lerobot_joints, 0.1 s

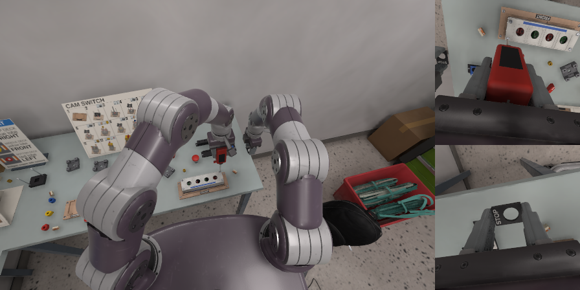R joints 6 54 30 65 0 31 -102, 522 -240 88, 1 0 -100, -99 -11 -1, 41. L joints -36 33 25 81 0 41 42, 424 -73 233, 1 0 -100, -10 99 0, 46. Torso joints 886. Base. Camera 16 -11 891, 56 -7 -82, -12 -99 0
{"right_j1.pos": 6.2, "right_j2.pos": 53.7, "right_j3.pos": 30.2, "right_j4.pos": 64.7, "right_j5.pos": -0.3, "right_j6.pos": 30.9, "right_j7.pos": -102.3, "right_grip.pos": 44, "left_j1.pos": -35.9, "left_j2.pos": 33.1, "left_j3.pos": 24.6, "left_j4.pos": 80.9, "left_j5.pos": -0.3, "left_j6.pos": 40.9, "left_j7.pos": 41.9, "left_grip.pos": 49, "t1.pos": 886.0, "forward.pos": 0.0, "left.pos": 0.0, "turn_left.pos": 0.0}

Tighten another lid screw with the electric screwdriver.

{"right_j1.pos": 6.2, "right_j2.pos": 53.7, "right_j3.pos": 30.2, "right_j4.pos": 64.7, "right_j5.pos": -0.3, "right_j6.pos": 30.9, "right_j7.pos": -102.3, "right_grip.pos": 33, "left_j1.pos": -35.8, "left_j2.pos": 33.5, "left_j3.pos": 24.7, "left_j4.pos": 80.8, "left_j5.pos": -0.4, "left_j6.pos": 40.6, "left_j7.pos": 41.9, "left_grip.pos": 38, "t1.pos": 886.1, "forward.pos": 0.0, "left.pos": -0.2, "turn_left.pos": 0.0}
